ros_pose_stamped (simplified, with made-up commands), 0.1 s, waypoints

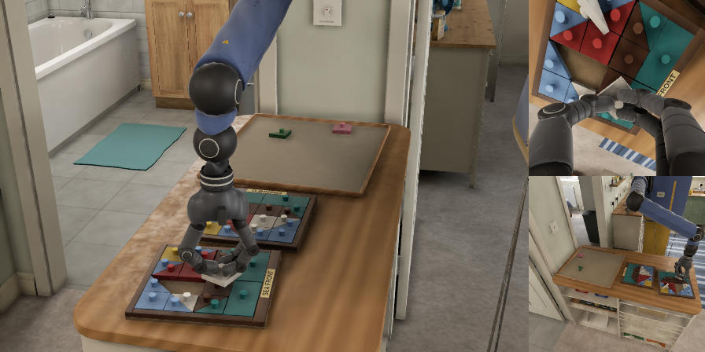R 712 137 63, 1 1 -100, -92 -39 -1, 1, tips 0 -15 158, 15 9 160, -15 10 160. Base. Camera 439 1244 777, 15 -90 -42, -99 -16 -2
pose: {position: {x: 0.7119, y: 0.1374, z: 0.0628}, orientation: {x: -0.833, y: 0.553, z: -0.001, w: 0.006}}
gripper: {position: 0.0015}
thumb: {thumb_x: 0.0000, thumb_y: -0.0145, thumb_z: 0.1582}
index: {index_x: 0.0152, index_y: 0.0091, index_z: 0.1599}
middle: {middle_x: -0.0152, middle_y: 0.0098, middle_z: 0.1600}
base: {forward: 0.0000, left: 0.0000, turn_left: 0.000}

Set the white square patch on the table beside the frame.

pose: {position: {x: 0.6232, y: 0.1457, z: 0.0608}, orientation: {x: -0.628, y: 0.778, z: -0.002, w: 0.003}}
gripper: {position: 0.0000}
thumb: {thumb_x: 0.0000, thumb_y: -0.0124, thumb_z: 0.1573}
index: {index_x: 0.0152, index_y: 0.0073, index_z: 0.1591}
middle: {middle_x: -0.0152, middle_y: 0.0079, middle_z: 0.1592}
base: {forward: 0.0000, left: 0.0003, turn_left: 0.000}
